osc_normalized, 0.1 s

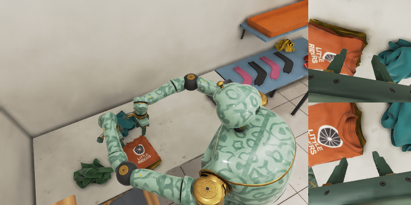R 556 34 932, 3 15 -99, 92 -39 -3, 59. L 607 160 933, -6 -8 -99, 92 -39 -2, 59. Base. Camera 68 488 1914, 41 -51 -75, -82 -57 -6

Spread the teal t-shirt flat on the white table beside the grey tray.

[0.000, 0.000, 0.000, 0.000, 0.000, 0.000, -0.08, -0.002, -0.001, 0.002, 0.000, 0.000, 0.000, -0.08, 0.007, 0.006, -0.030]
